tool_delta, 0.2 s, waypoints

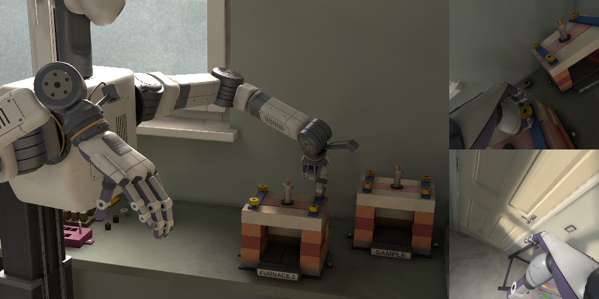R -137 405 938, 0 100 0, 91 0 -41, 96, tips 15 -12 123, 21 106 124, 4 106 125, -13 107 122, -28 104 102. L 276 689 1804, 0 100 0, -21 0 -98, 20, tips 16 -29 124, 24 -65 125, 6 -64 125, -10 -40 60, -21 -40 55. Base. Camera 896, 0 30 95, 100 0 0

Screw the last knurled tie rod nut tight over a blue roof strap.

R501500500500500500500t500500500 L501500500500501557485t501484496i499508498m500507498r500499497l500499498 B500500500
